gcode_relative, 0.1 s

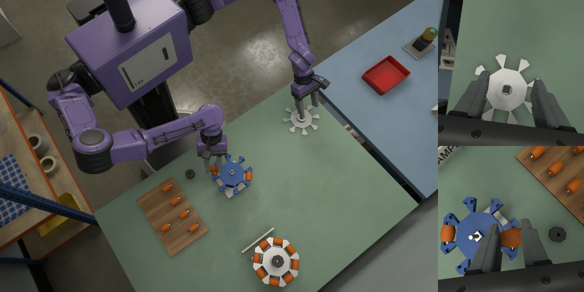R 487 -40 146, 38 -31 -87, -61 -79 1, 29. L 527 393 105, 50 -7 -87, -14 -99 0, 57. Base. Camera 755 -201 1133, -30 21 -93, 64 76 -3

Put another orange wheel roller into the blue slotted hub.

T1 G91 G1 X1.4 Y17.3 Z-0.1 A-0.1 B-0.2 C-2.4 S17.8
